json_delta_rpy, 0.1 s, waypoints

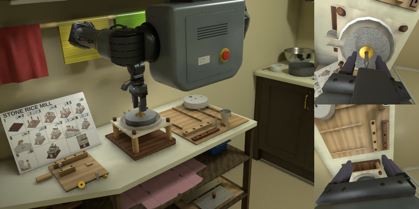R 385 -266 273, 0 0 -100, -100 -2 0, 86. L 426 -5 209, 0 0 -100, -100 -4 0, 58. Base. Camera -775 689 776, 77 -51 -37, -57 -82 -6

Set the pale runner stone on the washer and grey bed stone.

{"right": {"position": {"x": -0.8, "y": -0.4, "z": 0.0}, "rotation": {"roll": 0.7, "pitch": 0.1, "yaw": 0.0}}, "left": {"position": {"x": -2.4, "y": 13.9, "z": 60.0}, "rotation": {"roll": 0.1, "pitch": 0.3, "yaw": 0.5}}, "base": {"forward": 0.1, "left": 0.5, "turn_left": 0.0}}
